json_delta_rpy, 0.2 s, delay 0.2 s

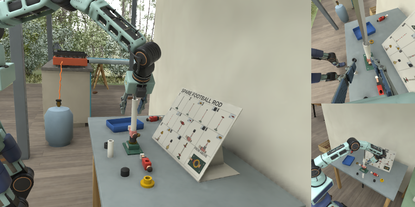R 563 -200 205, 2 60 -80, 100 -3 0, 56. Base. Camera 312 -1081 453, 36 90 -23, 93 -35 7

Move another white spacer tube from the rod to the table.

{"arm": {"position": {"x": 7.5, "y": 5.9, "z": 12.4}}}
